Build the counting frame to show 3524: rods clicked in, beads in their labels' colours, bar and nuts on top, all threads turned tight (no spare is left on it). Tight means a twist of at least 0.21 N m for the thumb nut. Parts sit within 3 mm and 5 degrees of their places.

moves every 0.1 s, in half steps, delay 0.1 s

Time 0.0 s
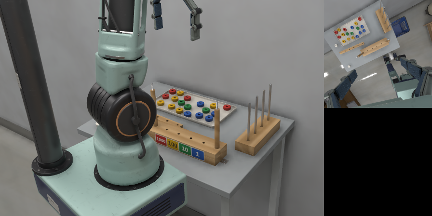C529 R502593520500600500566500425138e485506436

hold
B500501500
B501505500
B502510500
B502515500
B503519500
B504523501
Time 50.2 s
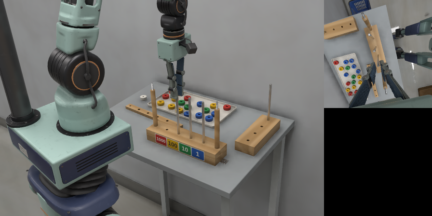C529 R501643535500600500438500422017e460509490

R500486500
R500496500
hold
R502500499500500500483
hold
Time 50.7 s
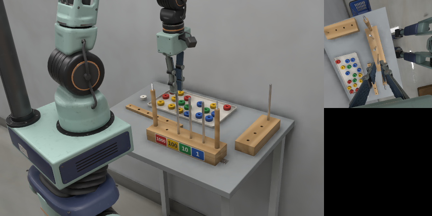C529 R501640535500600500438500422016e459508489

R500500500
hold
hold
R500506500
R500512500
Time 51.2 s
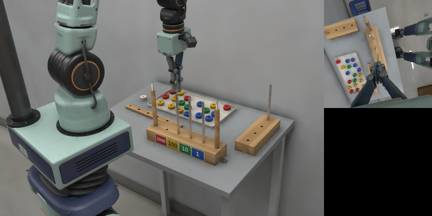C529 R501641535500600500438500422000e460508489

R500516500
R500516500
R500514500
R499516498
hold
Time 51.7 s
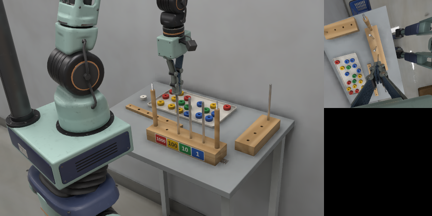C529 R501643535500600501438501422000e461509490

R500514500
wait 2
R500500500
R500484500
R505456502
R518438504
R549452510
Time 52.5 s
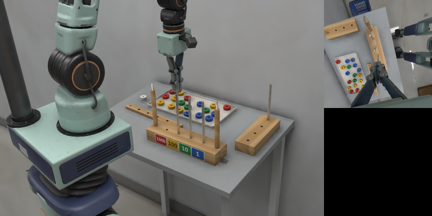C529 R502637535500600501438501422000e457507487

R577480517
R598496522
R608500524498500501510
R611502524499500498507
R611504524501500497510
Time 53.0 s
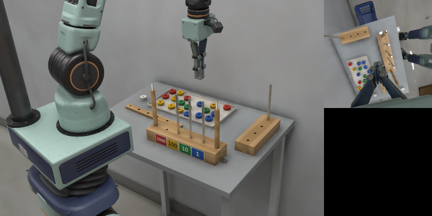C529 R525632540499600500438499422001e473514495

R608504524
R608506524502500499511
R610506523
R611506524501502497507
R608506524e570566521
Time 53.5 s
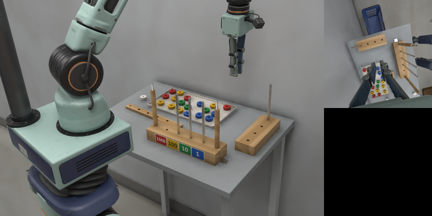C529 R555633546499600500438499422018e492528503

R605508523501500497505
R592518519
R570530517
R540534510
R515530503
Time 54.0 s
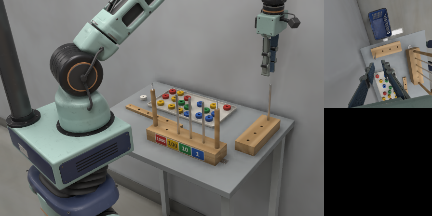C529 R579639552499600500438499422026e507547508

R503516501
hold
hold
hold
hold
